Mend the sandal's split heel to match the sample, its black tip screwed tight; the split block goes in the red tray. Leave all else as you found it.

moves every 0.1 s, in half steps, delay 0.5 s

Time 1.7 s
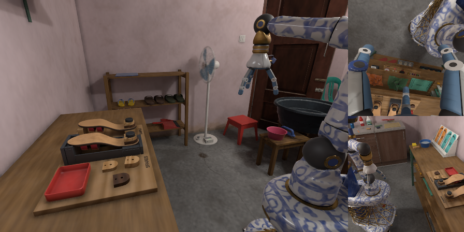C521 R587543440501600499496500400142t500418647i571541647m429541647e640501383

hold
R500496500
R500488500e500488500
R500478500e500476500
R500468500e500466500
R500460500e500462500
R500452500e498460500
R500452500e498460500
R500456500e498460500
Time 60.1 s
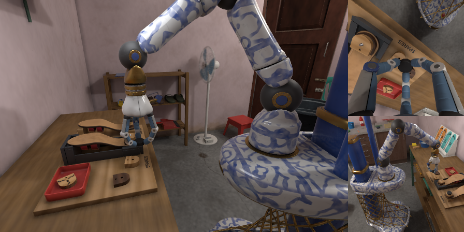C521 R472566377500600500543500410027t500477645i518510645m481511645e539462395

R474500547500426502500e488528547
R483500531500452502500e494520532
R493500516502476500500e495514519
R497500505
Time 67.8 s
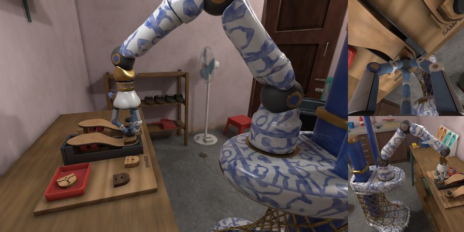C521 R459570400500600500595500531019t500484643i517508645m484510645e527469375

hold
R500508500500498500500t500509495i481491489m517489489
R500502498500488500500t500500499i493498496m506496496e496504491
R500502498500448498500t500488503i507505501m493503501
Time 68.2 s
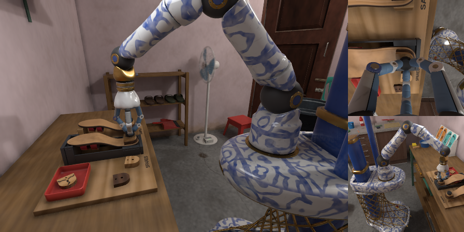C521 R459570400500600500595500469019t500484643i516508645m484510645e525472369

R498502500500406498500t500484504i512508502m488507502
R498500502500386500500t500485503i514508502m486509502
R500500502500384500500t500493501i509505501m491505501
R500498500500384500500i503502500
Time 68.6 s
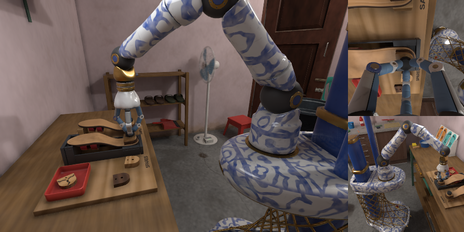C521 R459570400500600501595501470019t500484643i516508645m484510645e525472368

R500500500500384500500
R500500502500386500500
R500500502500384500500
R500500500500384500500
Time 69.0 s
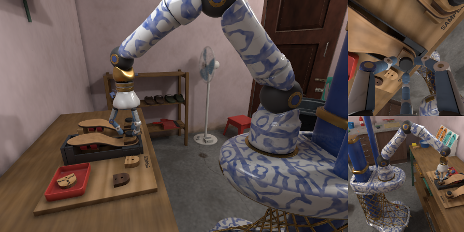C521 R459570400500600501592499539046t500468647i527515646m474515646e526471371

R500500500500384500500
R500498500500386500500
R500498500500386500500
R500500500500384500500
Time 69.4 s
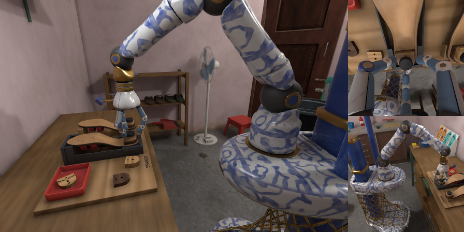C521 R459570400500600501527499596050t500467647i529516646m471516646e527469377

R500502502500384500500
R500500502500386500500
R500500500500384500500
R500500500500386500500
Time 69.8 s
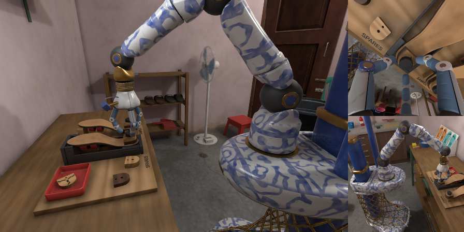C521 R459570400500600501442499581050t500467647i529516646m471516646e528468383

R500500500502386500500
R500500500502386500500
R500500500500386498500
R500500500500384500500
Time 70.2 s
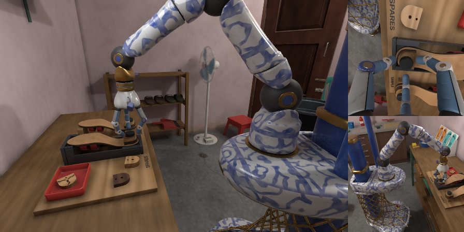C521 R459570400500600500400500505050t500467647i529516646m471516646e529467389

R500500500500384500500
R502498500502384500500
R500500500502386500500
R500500500500384500500
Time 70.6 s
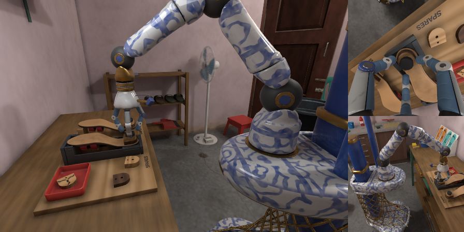C521 R459571400500600500433500426050t500467647i529516646m471516646e530468395

R500500500500384500500t500503500i498499500m502499500
R502500500500386500500t500503499i496498499m503498499
R502500500500384500500t500511496i486492495m514493495
R500502500500384500500t500504500i497498500m503499500
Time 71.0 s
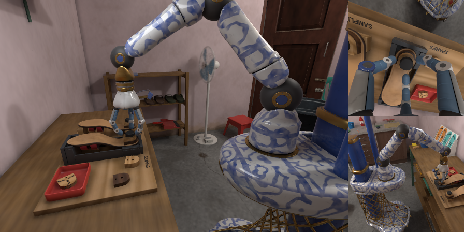C521 R459570400500600501516500401050t500467647i529516646m471516646e530469401

R500506500500394500500t500507501i495497501m505498501e499520541
R500504500500434502500t500500502i501500503m499500503
R500500500500478502500t500503501i498499502m501499502
Rt500499500i497498500m503498500
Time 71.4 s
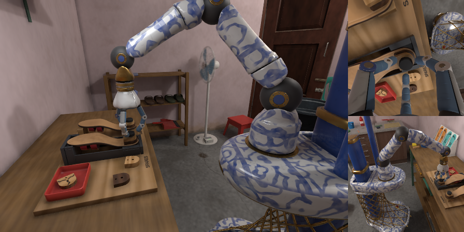C521 R459571400501600500587500451044t500470646i526515646m473515646e531471407

R500500500t500503499i496498498
R500500502500508500500t500506498i493496497m507496497
R500502500500550500500i493496497
R500504500500594500500
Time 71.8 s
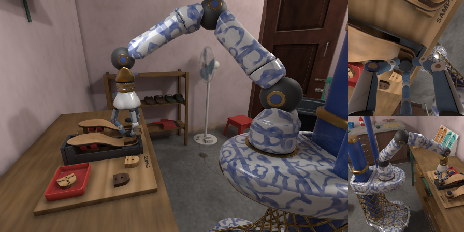C521 R459571400500600500599500511032t500476646i521512646m479512646e531474414

R500504500498612500500m505496498
R500504500498618500500i494498498
R500504500498618498500
R498504500500616498500
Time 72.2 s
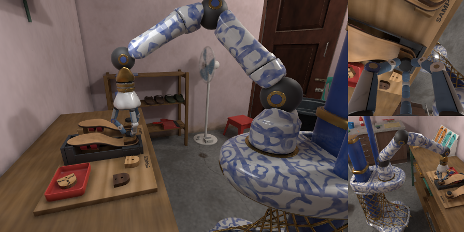C521 R459571400500600500600500504027t500478646i518510646m481511646e531474414

R498504502500616500500
R500504502500618500500m505495498
R500504502498618500500i494498498
R498504500498618500500
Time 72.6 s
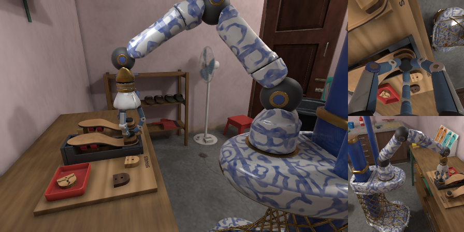C521 R459571400500600500568500427026t500479646i518510646m481511646e531471408

R498504502500618500500
R498504502500618500500
R498504502500616500500m504495498
R500504502500616498500
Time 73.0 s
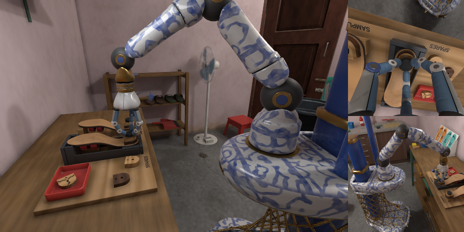C521 R459571400500600500486500401026t500479646i518510646m482512646e530469401

R500504502498616500500i493499498m503496498
R500504502500618500500
R500504502500618500500
R500506500500618500500
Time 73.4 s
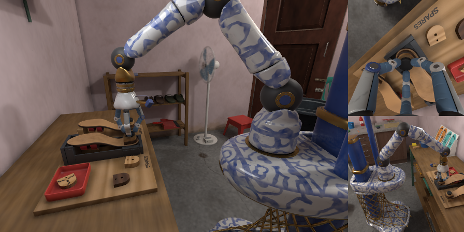C521 R459571400500600500414500449026t500479646i518510646m482511646e530468395

R500506502498618500500
R500506502498616500500e495504483
R502506500500618498500
R502506500500616498500
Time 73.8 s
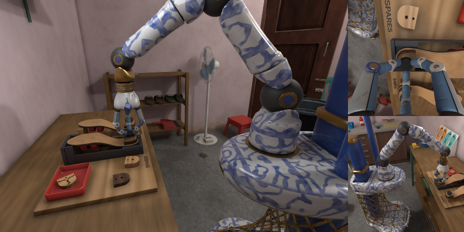C521 R459571400500600500406500535025t500479646i518510646m482511645e529468389

R502506500500618500500
R502506500500616500500
R502506500500616498500
R502506500500616498500
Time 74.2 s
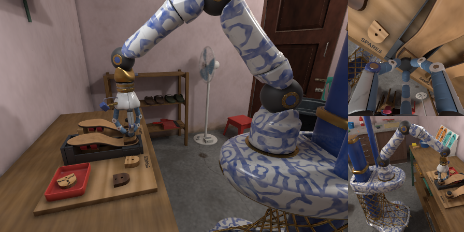C521 R459571400500600500469500595025t500479646i517510646m482510645e528468384

R502506498500616500500
R502506498500618500500
R502506498500616498500
R502506498498610498500
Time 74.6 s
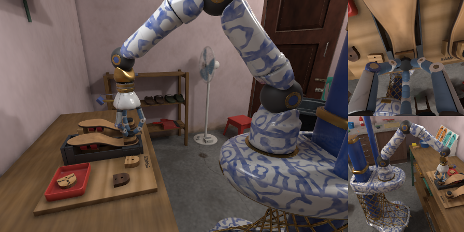C521 R459571400500600500555500583025t500479646i517510646m482510645e527469378

R502506498500568500500
R500506498500522500500
R500506498500504498500e494508491
hold
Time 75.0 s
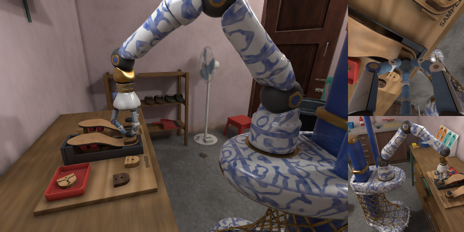C521 R459571400500600500600500510025t500479646i517510646m482510645e526471371

Rt500504498i495498498m503498499
hold
Rt500503499i496498499
R502500498500498500500t500501500i499499500m501499500
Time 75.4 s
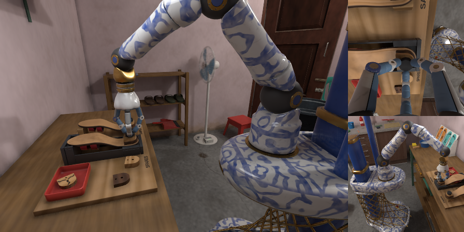C521 R459571400500600500595500469025t500479646i517510646m482510645e525472367

R500496498500488500500t500499500i500501500m499500500
R500498498500446500500t500499500i501501500
R500500500500406500500t500498500i502501500m498501500
R500498502500388500500t500497500i502501500m497502500
R500498500500384500500t500494500i506503500m494504500
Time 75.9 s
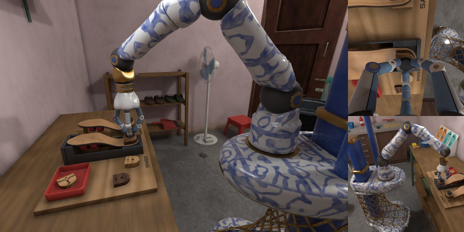C521 R459571400500600500595500468025t500479646i518510646m482510645e524473366

R500500500500384500500t500491501i508504501m493505501
R500500502500384500500m493504501
R500500502500384500500i505502500
R500498500500386500500
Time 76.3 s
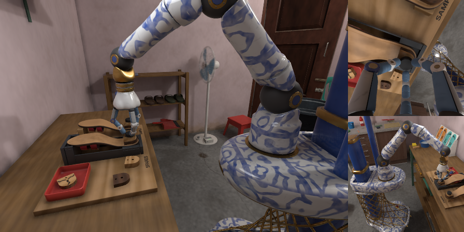C521 R459571399500600500598500518028t500477646i519512646m481511645e525471369

R500500500500386500500t500499500
R500500502500386500500
R500500502500384500500
R500498500500384500500
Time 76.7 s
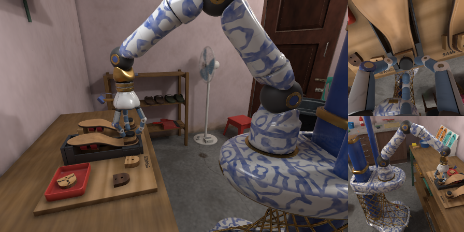C521 R459571400500600500547499588045t500469647i526515647m474515646e527469376

R500498500500384500500
R500500500500386500500
R500500500500386500500
R500500500500384500500
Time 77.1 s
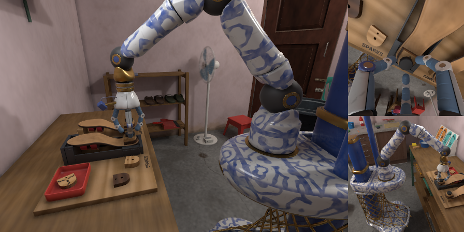C521 R459571400500600501461500592048t500468647i528516646m472516646e528468382

R500500500500384500500
R500500500500384500500
R500500500502384500500
R500500500502384500500
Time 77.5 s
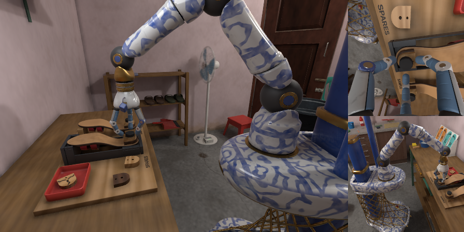C521 R459571400500600500404500528048t500468647i528516646m472516646e529468387

R500500500500386500500
R500500500500384500500
R500500500502384500500
R500500500502384500500
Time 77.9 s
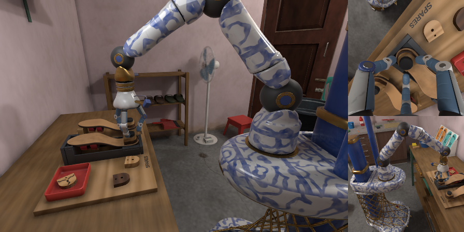C521 R459571400500600500418500442048t500468647i528516646m472516646e530468393

R502500500500384500500
R502498500500386500500t500503500i498499500m502499500
R500498500500384500500t500504499i496498499m504498499
R500500500502384500500t500511497i487493496m513493496
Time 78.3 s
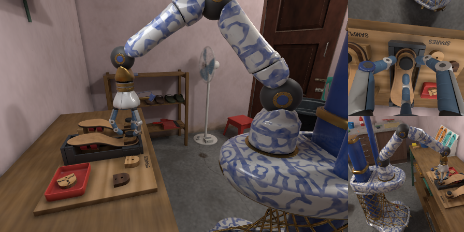C521 R459571400500600500494500400048t500468647i528516646m472516646e530469399

R500504502502384500500t500504500i497499500m503499500
R502506500500392500500t500503501i495498501m502499501e500520543
R500504500500434500500t500501501i500500502m500500502
R500500500500478500500t500504500i498499501
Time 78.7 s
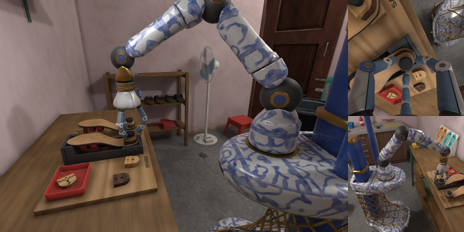C521 R459571399500600500574500432046t500469647i527515646m473515646e531470405

R500498498t500504500i497498500m503498500
Rt500504499i495497498m505497498
R500500500500510500500t500504498i494496497m506496497
R500502500500550500500t500505498i494496498m506496498
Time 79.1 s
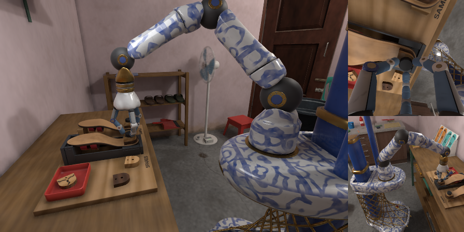C521 R459572399500600500600500508034t500475646i521512646m479513646e531473413

R500504500498594500500
R500504500498612500500
R500504500500616500500i494499498
R500504500500616500500
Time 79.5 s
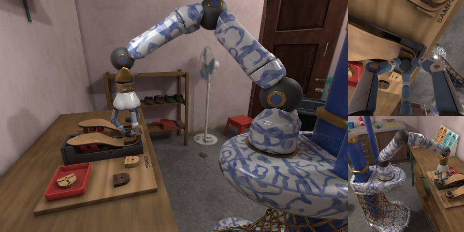C521 R459571399500600500599500511027t500478646i518511646m481511646e531474414

R500504502498616500500
R498504502498618500500
R498504500500618498500m504496498
R498504500500616498500
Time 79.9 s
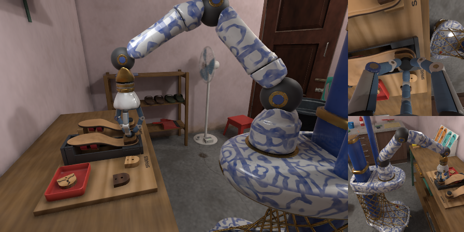C521 R459571399500600500583500444024t500479646i518509646m483511645e531472410

R500506502500616500500
R500506502500618500500m503496498
R498504502500618500500
R498504502500618500500
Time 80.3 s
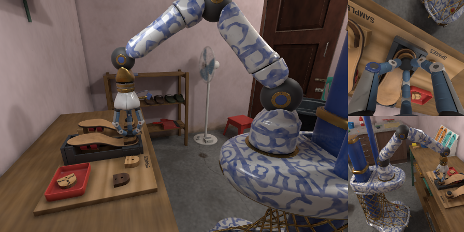C521 R459571400500600500508500400024t500480646i517510646m483511646e530469403

R500504502500616500500
R500506500498616500500
R500506500498616500500
R500504502500618500500
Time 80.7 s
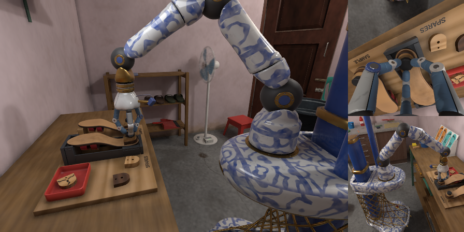C521 R459571400500600500428500431024t500480645i518510645m483510645e530468396

R500504500500618498500
R500506500500618498500
R500506500500618500500
R502506500500616500500
